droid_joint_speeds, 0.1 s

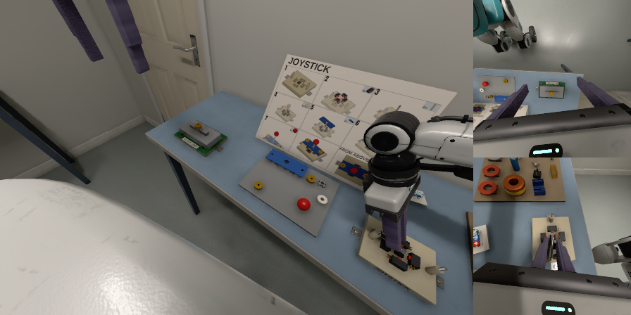R joints 103 26 -114 99 101 -105 3, 395 -236 48, -23 -52 -83, -92 40 0, 20. L joints 2 135 13 92 136 -99 11, 355 415 330, 0 0 -100, 0 100 0, 128. Torso joints 329. Base. Camera 140 35 445, 59 30 -75, 45 -89 0

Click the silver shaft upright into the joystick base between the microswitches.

[-0.01, -0.02, -0.04, 0.02, 0.00, 0.05, 0.03, 1.00, 0.01, -0.01, -0.01, 0.03, -0.01, 0.02, 0.01, 0.00, 0.009, 0.000, 0.000, 0.00]
